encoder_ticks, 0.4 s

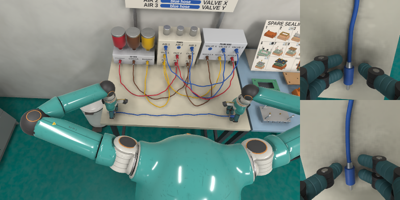R joints 85 96 -68 136 91 -78 63, 357 -297 16, 0 -2 -100, 100 -3 0, 21, tips 0 -19 145, 12 19 146, -12 19 146. L joints 74 103 -60 133 92 -74 52, 359 342 16, 2 1 -100, -100 0 -2, 21, tips 0 20 145, 12 -18 146, -12 -18 146. Torso joints 415. Base. Camera -112 155 951, 51 -1 -86, 2 -100 2
3020,3140,1273,3592,3081,1162,2767,21,0,-19,145,12,19,146,-12,19,146,2895,3225,1366,3564,3097,1208,2635,21,0,20,145,12,-18,146,-12,-18,146,415,0,0,2048

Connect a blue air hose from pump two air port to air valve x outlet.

3016,3139,1270,3593,3073,1166,2768,0,0,-3,139,12,6,142,-12,6,143,2891,3222,1362,3564,3086,1214,2639,0,0,1,138,12,-3,141,-12,-3,141,414,0,0,2048
